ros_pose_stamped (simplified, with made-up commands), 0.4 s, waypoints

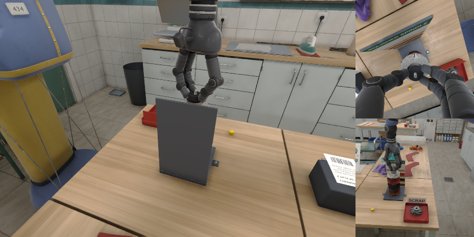R 901 -264 248, -1 -1 -100, -83 56 0, 25, tips 0 -25 175, 15 24 177, -15 21 177. Camera 951 -726 460, -18 82 -54, 97 22 1
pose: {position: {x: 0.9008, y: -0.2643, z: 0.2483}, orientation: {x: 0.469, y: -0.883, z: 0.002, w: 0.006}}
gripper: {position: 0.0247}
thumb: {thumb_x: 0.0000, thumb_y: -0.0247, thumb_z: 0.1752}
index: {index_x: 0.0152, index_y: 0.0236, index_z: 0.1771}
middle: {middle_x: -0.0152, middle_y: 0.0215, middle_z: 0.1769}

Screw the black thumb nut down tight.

pose: {position: {x: 0.8995, y: -0.2642, z: 0.2497}, orientation: {x: 0.089, y: -0.996, z: 0.002, w: 0.003}}
gripper: {position: 0.0097}
thumb: {thumb_x: 0.0000, thumb_y: 0.0089, thumb_z: 0.1584}
index: {index_x: 0.0152, index_y: -0.0043, index_z: 0.1651}
middle: {middle_x: -0.0152, middle_y: -0.0040, middle_z: 0.1657}
